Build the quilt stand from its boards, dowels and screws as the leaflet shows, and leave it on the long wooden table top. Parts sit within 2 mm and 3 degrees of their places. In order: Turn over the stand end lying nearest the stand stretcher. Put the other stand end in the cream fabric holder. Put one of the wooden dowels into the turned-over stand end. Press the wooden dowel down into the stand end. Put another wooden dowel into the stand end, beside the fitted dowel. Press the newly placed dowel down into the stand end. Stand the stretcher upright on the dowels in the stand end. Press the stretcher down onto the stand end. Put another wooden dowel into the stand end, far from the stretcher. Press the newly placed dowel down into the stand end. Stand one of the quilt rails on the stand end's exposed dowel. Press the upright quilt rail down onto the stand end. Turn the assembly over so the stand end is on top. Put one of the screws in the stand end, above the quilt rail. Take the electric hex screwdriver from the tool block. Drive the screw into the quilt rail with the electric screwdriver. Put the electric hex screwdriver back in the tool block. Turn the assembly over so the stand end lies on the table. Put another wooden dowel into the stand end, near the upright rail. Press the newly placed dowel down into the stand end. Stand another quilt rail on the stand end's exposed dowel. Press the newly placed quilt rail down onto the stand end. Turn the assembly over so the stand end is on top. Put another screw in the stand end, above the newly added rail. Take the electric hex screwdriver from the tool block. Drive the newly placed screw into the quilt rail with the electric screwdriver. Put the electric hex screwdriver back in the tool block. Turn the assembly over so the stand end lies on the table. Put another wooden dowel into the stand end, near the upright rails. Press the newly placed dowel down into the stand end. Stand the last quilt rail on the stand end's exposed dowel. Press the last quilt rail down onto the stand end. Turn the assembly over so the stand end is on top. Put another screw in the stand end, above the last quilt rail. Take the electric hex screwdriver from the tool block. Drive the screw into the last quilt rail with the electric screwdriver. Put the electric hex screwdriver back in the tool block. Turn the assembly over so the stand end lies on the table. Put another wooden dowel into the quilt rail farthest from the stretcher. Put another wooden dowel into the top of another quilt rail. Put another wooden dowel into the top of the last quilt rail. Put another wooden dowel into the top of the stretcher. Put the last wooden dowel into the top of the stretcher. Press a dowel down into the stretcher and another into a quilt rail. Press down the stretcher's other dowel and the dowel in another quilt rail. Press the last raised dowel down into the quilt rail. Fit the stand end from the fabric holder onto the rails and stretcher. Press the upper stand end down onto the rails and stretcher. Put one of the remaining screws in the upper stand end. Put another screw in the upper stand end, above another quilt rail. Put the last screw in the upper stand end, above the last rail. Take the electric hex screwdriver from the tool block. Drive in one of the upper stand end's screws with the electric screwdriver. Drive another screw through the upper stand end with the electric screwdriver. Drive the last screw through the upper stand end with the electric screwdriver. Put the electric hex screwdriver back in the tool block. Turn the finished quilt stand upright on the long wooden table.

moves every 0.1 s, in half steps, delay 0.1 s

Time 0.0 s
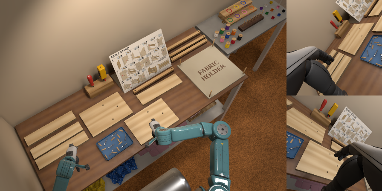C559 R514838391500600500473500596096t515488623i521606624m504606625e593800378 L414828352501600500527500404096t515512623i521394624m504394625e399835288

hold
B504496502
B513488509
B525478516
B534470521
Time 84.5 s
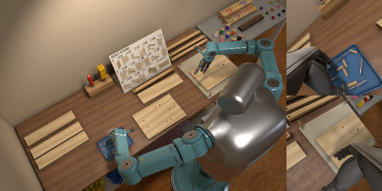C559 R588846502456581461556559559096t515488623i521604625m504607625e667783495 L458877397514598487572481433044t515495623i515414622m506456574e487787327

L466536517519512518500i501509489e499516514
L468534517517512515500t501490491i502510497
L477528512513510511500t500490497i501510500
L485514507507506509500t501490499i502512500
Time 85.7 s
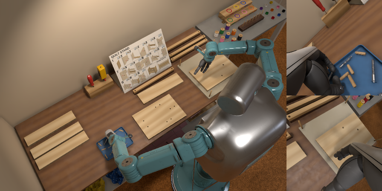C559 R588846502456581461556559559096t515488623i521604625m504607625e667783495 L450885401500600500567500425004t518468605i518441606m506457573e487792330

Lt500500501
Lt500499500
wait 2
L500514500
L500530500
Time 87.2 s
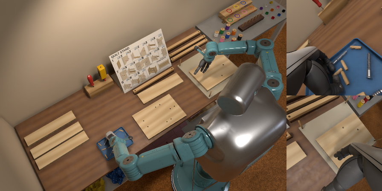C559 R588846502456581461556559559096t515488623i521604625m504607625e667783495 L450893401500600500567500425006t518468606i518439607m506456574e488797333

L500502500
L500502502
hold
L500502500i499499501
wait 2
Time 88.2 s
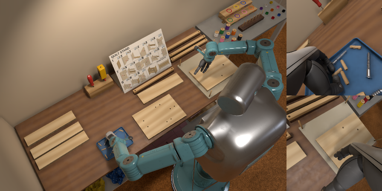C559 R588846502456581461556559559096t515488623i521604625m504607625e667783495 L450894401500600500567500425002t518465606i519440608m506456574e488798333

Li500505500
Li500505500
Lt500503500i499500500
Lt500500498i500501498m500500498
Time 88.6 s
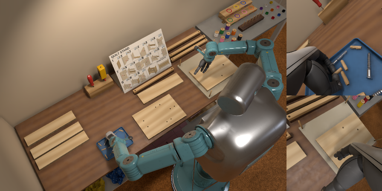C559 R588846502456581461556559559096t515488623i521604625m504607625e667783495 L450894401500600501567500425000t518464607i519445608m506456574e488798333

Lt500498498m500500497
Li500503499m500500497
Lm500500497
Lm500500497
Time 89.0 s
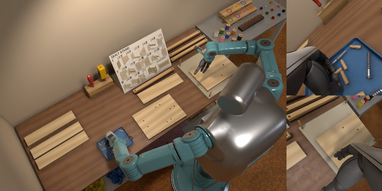C559 R588846502456581461556559559096t515488623i521604625m504607625e667783495 L450894401500600500567500425000t518464605i519445607m506456571e488798333

Lm500500497
Lt500497499m500500497
Lm500500497
Lt501496498i501504498
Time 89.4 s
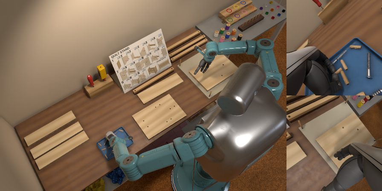C559 R588846502456581461556559559096t515488623i521604625m504607625e667783495 L450894401500600500567500425000t518464605i519446607m507456567e488798333

L500498500t501492497i502508496m500499498
L500492500t501490495i502510494m500499498
L500486500m500499498
L500480500i501511494
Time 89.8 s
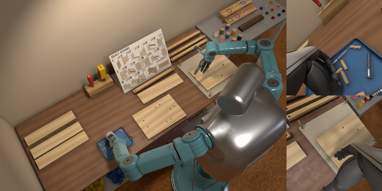C559 R588846502456581461556559559096t515488623i521604625m504607625e667783495 L450893401500600500567500425000t518463605i521446607m507455565e488797333

L500478500m500500499
L500476500t501490495m500500499
L500476500
L500478500
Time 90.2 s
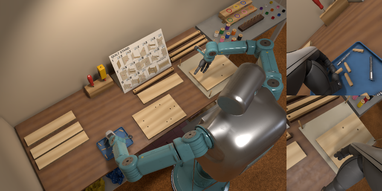C559 R588846502456581461556559559096t515488623i521604625m504607625e667783495 L450888401500600500567500425000t518463605i519446608m507455563e487793331

L500488500
hold
hold
L511498509497506508500
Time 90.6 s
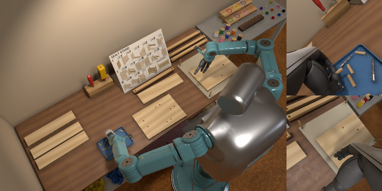C559 R588846502456581461556559559096t515488623i521604625m504607625e667783495 L450886401500600500567500425000t518463605i519446608m507455563e487792330

L525494518494512518500
L540492527492518527500
L549492534491524533500
L557490541491530539500
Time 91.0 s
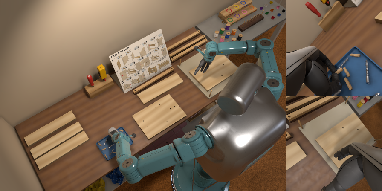C559 R588846502456581461556559559096t515488623i521604625m504607625e667783495 L455885405486599496558505419000t518463605i519446608m507455563e488795330

L560490545488532543500
L562490545488532545500
L563490543488532543500e506532529
L563490543488532543500e505532533
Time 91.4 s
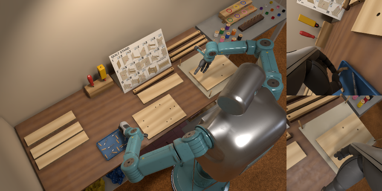C559 R588846502456581461556558559096t515488623i521604625m504607625e667783495 L467882414455589495536513407000t518463605i519446608m507455563e490802334

L563490543488532545500
L563492541488532545500
L561494541488532543500t501491496i502511492
L561494541486532543500
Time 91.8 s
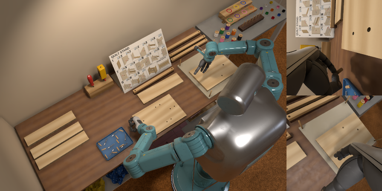C559 R588846502456581461556558559096t515488623i521604625m504607625e667783495 L479879423429570502509512401000t518463605i519446608m507455563e492810341

L559494539486532543500
L559494539488532543500e517528540
L555498537488532541500e517524542
L542510530491524531500
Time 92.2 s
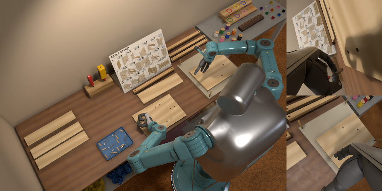C559 R588846502456581461556558559096t515488623i521604625m504607625e667782495 L490877432412546515484501401000t518463606i521447608m507455563e496816349

L527524518494514520500
L511528507497506510500
L502524502
L500516500
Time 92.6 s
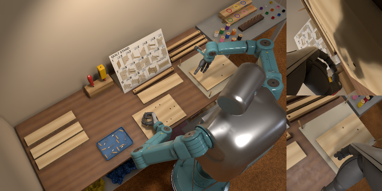C559 R588846502456581461556558559096t515488623i521604625m504607625e667783495 L495881435409535522475495403000t518463606i521447608m507455563e499820353

hold
hold
hold
L498502500512500497500
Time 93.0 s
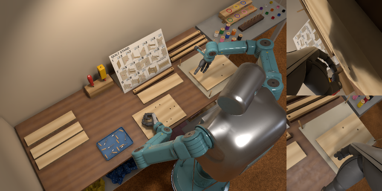C559 R588846502456581461556559559096t515488623i521604625m504607625e667783495 L495882436409535522475495403000t518463606i521447608m507455563e499820353

L498506500522498496500
L500506500518498498500
hold
L498504500
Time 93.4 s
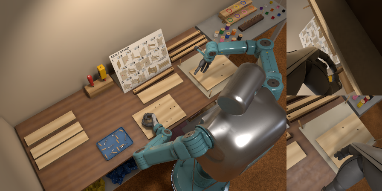C559 R588846502456581461556559559096t515488623i521604625m504607625e667783495 L495883436409534525476506403000t518463606i521447608m507455563e501822352

L498508500t502490496i501511491
L502508500
L506502499
L506500499
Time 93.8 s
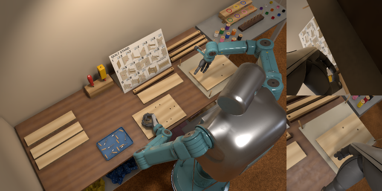C559 R588846502456581461556558559096t515488623i521604625m504607625e667783495 L495884436409534525476506403000t518463606i519447608m507455563e501823352

L504502498
hold
L502502500
L502502500
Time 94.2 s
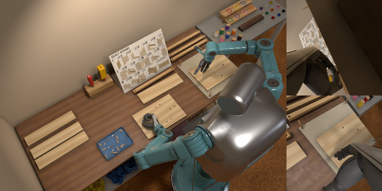C559 R588846502456581461556559559096t515488623i521604625m504607625e667783495 L496885435409534525476506403000t519463606i519447608m507455563e502823352

hold
hold
hold
L500506500
L500510500
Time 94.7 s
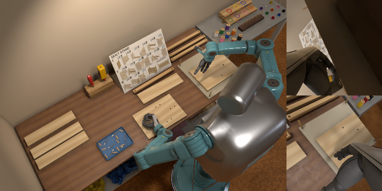C559 R588846502456581461556559559096t515488623i521604625m504607625e667783495 L496885435409534525476506403000t519463606i519447608m507455563e502823352

hold
hold
hold
Lt501492497i502509494
Lt500497499i501504498
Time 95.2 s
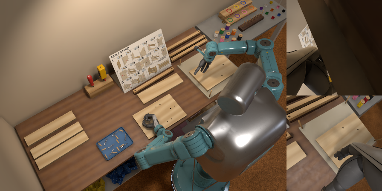C559 R588846502456581461556559559096t515488623i521604625m504607625e667783495 L496886435409534525476506403000t519463606i519447608m507455563e502824352

Lt500501500i500499500
hold
Lt500502500i499498500
Lt500503500i499498499
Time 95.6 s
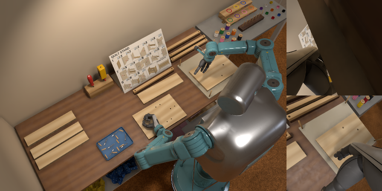C559 R588846502456581461556559559096t515488623i521604625m504607625e667783495 L496886435409534525476506403000t518464606i519445608m507455563e502824352

Lt500506500i499494499m500500501
Lt500504500i499494500m500501505
Lt499501500i499495500m500500506
Lm500500506
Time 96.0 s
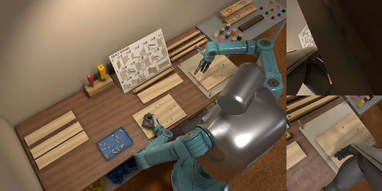C559 R588846502456581461556559559096t515488623i521604625m504607625e667783495 L496886435409534525476506403007t518469606i518439608m507456567e502824352

Lm500500506
Lm500500502
Lm500500502
Lm500500502
hold
L506496499
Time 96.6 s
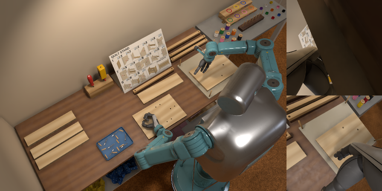C559 R588846502456581461556559559096t515488623i521604625m504607625e667783495 L496886435409534525476506403006t517468606i518437607m507456573e502824352

L516490495
L527486492
L531482493
L521486494
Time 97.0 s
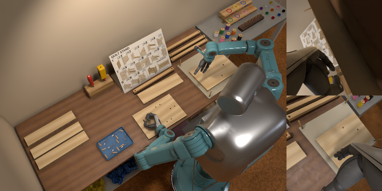C559 R588846502456581461556559559096t515488623i521604625m504607625e667783495 L501883434409534525476506403007t517468606i518437607m507456573e503824351

hold
L500500500
hold
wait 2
L510486499e494496503
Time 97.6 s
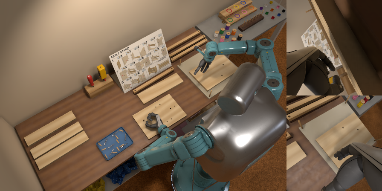C559 R588846502456581461556559559096t515488623i521604625m504607625e667783495 L502883434409534525476506403007t517468606i518437607m507456573e503824351

L518472496
L525462492
L527460490
L523468492
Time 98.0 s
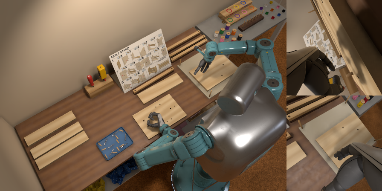C559 R588846502456581461556559559096t515488623i521604625m504607625e667783495 L506877433409534525476506403007t517468606i518437607m507456573e501823350

L516478497
L508488499
hold
hold
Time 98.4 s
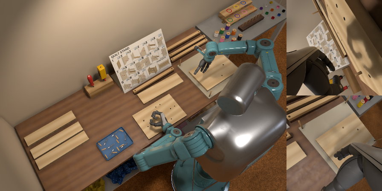C559 R588846502456581461556559559096t515488623i521604625m504607625e667783495 L509872432409534525476506403007t517468606i518437607m507456573e501823350

hold
Lt504499501i500497503m500500501
Lt524487502i497478510m499498518
Lt541470495i501448507m497474545
Lt542454482i504435494m497422544
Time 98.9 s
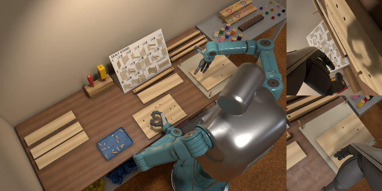C559 R588846502456581461556559559096t515488623i521604625m504607625e667783495 L509872432409534525476506403009t541457609i515413618m505453596e501823350

Lt523447470i509449484m499401514
Lt497454470i508474485m501418482
Lt486470481i506490492
Lt489488493i501500501m500490491
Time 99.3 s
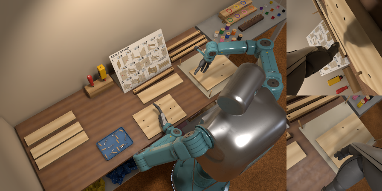C559 R588846502456581461556559559096t515488623i521604625m504607625e667783495 L509872432409534525476506403028t558397575i526361602m504349604e501823350

Lt496505504i495522517m499518512
Lt495522511i491555526m499572519
Lt487536512i493577519m501600486
Lt475544503i498568505m503581456
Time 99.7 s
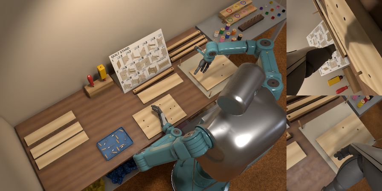C559 R588846502456581461556559559096t515488623i521604625m504607625e667783495 L509872432409534525476506403000t550416586i517412628m504420621e501823350

Lt473538498i501539497m502536454
Lt481524495m501507477
Lt490512497i500505499m501501493
Lt493503495
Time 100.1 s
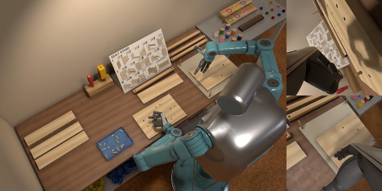C559 R588846502456581461556559559096t515488623i521604625m504607625e667783495 L509872432409534525476506403000t525454584i517450625m506456576e501823350

L498500502501498494500t497502497
L496498502503498486500t498501498m500500499
L492496501506496474500
L488496503507494462500
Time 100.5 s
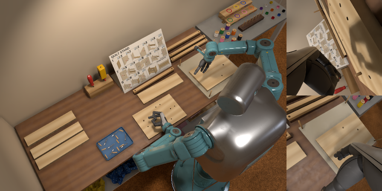C559 R588846502456581461556559559096t515488623i521604625m504607625e667783495 L508872432412542524478510403000t521455581i517452624m507456574e500822348

L484496503510492455500e475468482
L480494502510492449500
L480494502511492447500
L480496502511492445500
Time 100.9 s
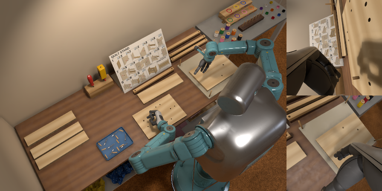C559 R588846502456581461556559559096t515488623i521604625m504607625e667783495 L505873433431568523490523403000t521455581i517452624m506456574e495815344

L478496502513492445500
L478496502513490447500
L478496502511490447500
L478498502511492447500
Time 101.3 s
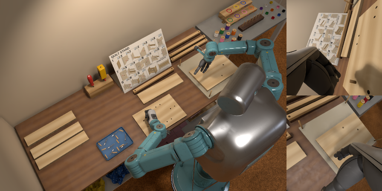C559 R588846502456581461556559559096t515488623i521604625m504607625e667783495 L502873433461588526508532406000t521455581i517452624m506456574e492808338

L476500502513492447500
L476502500513492447500
L480510498510494455500
L488526499505496470500
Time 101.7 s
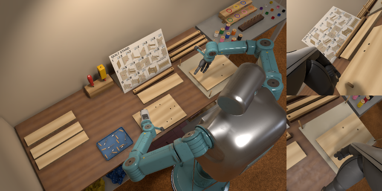C559 R588846502456581461556559559096t515488623i521604625m504607625e667783495 L498873434493594533525534409000t521455581i517452624m506456574e491803333

L494536499503498484500e505514506
L500534502e505516508
L502522500e506514504
L502510500e504508500
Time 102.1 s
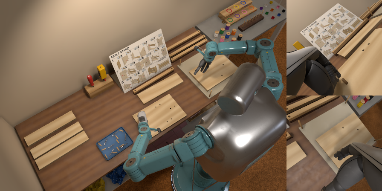C559 R588846502456581461556559559096t515488623i521604625m504607625e667783495 L498880434500594534528533410000t521455581i517452624m506456574e492806334

hold
hold
hold
L500504500
L502508500
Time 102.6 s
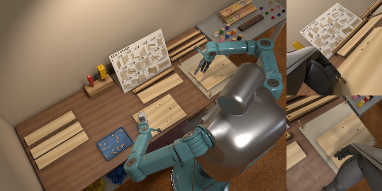C559 R588846502456581461556559559096t515488623i521604625m504607625e667783495 L498880434499594534528533410000t521455581i517452624m506456574e492806334

L502512500
L502514500
L500516500i500499500
L500518498
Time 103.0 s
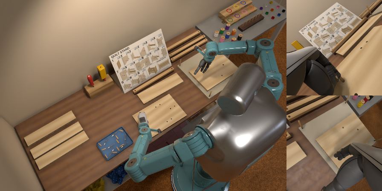C559 R588846502456581461556559559096t515488623i521604625m504607625e667783495 L498882434499594535528534410000t521455581i518453624m506456574e493808334

Li499498501
Li499496502
Li499497501
Li500501500
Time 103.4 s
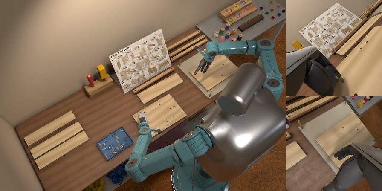C559 R589846502456581461556559559096t515488623i521604625m504607625e667783495 L498882434499594535528534410000t521456581i517452624m506456574e493808334

Li499500500
Li500499500
hold
L500520496
L500526496
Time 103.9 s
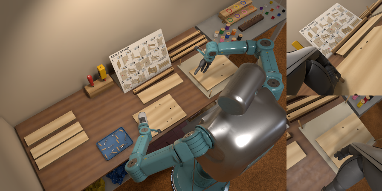C559 R589846502456581461556559559096t515488623i521604625m504607625e667783495 L498882434499594535528534410000t521456581i518454624m506456574e493809334

L500528496
Li499497501
L501526494
hold
Li499496501
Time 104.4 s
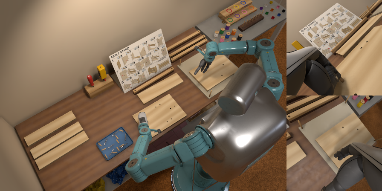C559 R589846502456581461556559559096t515488623i521604625m504607625e667783495 L498882434499593536528535410000t521456581i517454624m506456574e493809334

hold
Li499496501
R500500504 L500520496
R513494511 L500498496i499495502
R528488522 L498470498
R547480534 L494442499i499496501
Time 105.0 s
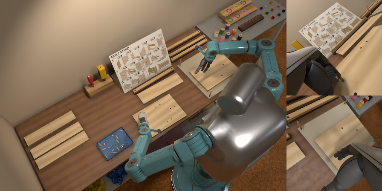C559 R591845504456581461556558559096t515488623i521604625m504607625e670782495 L498880434499594534528533410000t521456581i517450625m506456574e492807334

R561476543 L490426495i500501500
R563474543 L479422484i500502499
R555478539 L470422477i500503499
R540484527 L464420475
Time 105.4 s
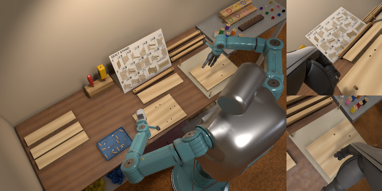C559 R604840513456581461556559559096t515488623i521604625m504607625e679779492 L494864431499594534528533410000t521456581i517451625m506456574e488795329

R527490518 L466422477i500501500
L470430479
R504500502 L475444482
L481460488
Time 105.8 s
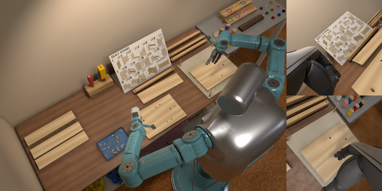C559 R607838515456581461556559559096t515488623i521604625m504607625e682778492 L488849427499594534528533410000t521456581i517452625m506456574e488783322

L489476493
L494488496
hold
hold
